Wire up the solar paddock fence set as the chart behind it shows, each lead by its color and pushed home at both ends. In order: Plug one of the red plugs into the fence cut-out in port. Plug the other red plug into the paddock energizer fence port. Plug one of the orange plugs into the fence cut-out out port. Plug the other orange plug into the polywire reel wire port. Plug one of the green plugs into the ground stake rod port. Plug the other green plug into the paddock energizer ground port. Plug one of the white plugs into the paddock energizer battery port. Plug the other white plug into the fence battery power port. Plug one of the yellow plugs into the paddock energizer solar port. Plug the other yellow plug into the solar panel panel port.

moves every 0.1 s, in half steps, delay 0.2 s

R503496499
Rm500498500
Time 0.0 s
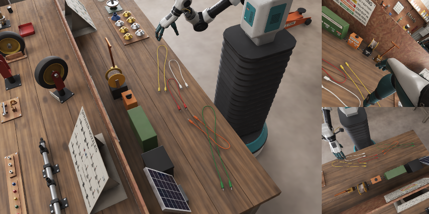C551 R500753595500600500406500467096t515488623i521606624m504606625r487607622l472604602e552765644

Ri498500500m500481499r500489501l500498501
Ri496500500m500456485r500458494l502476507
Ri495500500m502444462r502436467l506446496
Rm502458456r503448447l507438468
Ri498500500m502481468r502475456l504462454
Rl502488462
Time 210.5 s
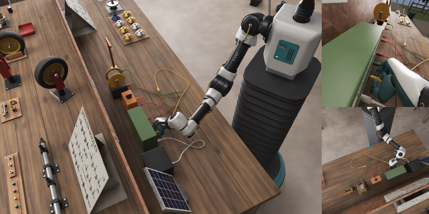C551 R477817467465591478466509593001t517534606i519557608m507545564r490543557l478542551e566765503

Rt503520489i504482487
Ri504482487
R499496497t503520488i504481487
R498494495
R495494491
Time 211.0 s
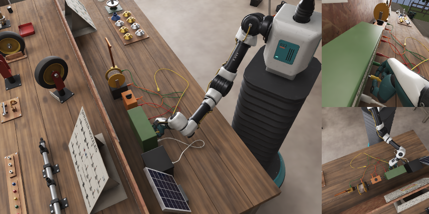C551 R477817467465591478465509593001t518535606i519556608m507545563r490543557l478542551e566765503

R491494490
R488492488
R486492486
R485492485
R483492484499498502500
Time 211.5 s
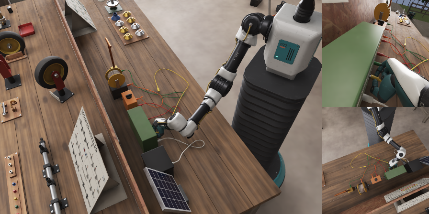C551 R477817466465591479466509594000t517536606i519557608m507545563r490543557l478542551e565764501

R485492485
hold
hold
R495494491
R500494496
R503496499
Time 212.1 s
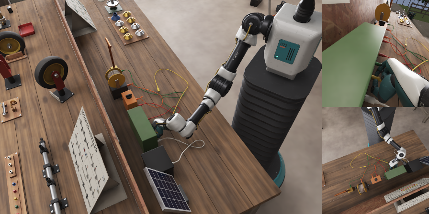C551 R475817466465591479466508594000t517536605i519557608m507545563r490543557l478542551e564763500

R506496500t502515491i503484490
R506496500t500505497i501494497
R506496500t499499500i500501500
Rt499496501i499503500
Rt499495501i499505499
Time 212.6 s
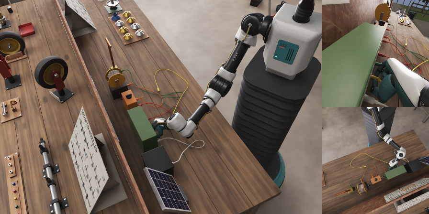C551 R476817466464591478465509593001t517535606i519557608m507545563r490543557l478542551e565764502

Rt500492501i499508499m500499505r500498504l500499501
Rt500497499i499507499m500498507r500500504l501498505
Rt501499499i500503500m500499509r500498506l500499504
Rt501500500r500500504l500499503
Rm500501504l500500502
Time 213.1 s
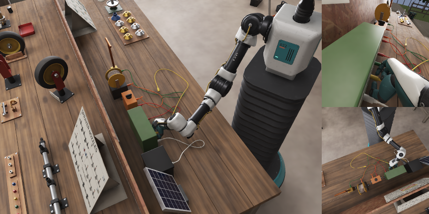C551 R476817466465591478465509593011t517529606i517566607m507543568r490542560l479540554e565764502

Ri500499500r500500502
Rl500500502
hold
Rm500500501r500499501l500500502
R504490502
R506482502r500499501l501500501
R513468505
